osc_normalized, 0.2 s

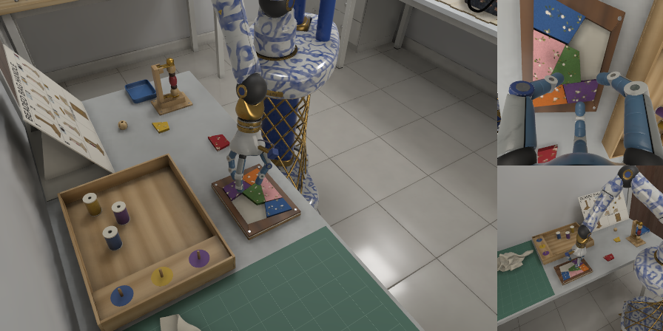R 578 34 57, 30 1 -95, 43 -89 13, 58, tips 0 -37 147, 32 19 147, -32 19 146. Base. Camera 1263 219 808, -69 -18 -70, -25 97 0

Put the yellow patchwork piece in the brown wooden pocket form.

[-0.042, -0.120, 0.005, -0.011, -0.155, -0.012, 0.18, 0.000, 0.000, 0.000, 0.000, 0.000, 0.000, 0.000, 0.000, 0.000, 0.000, 0.000, 0.000]
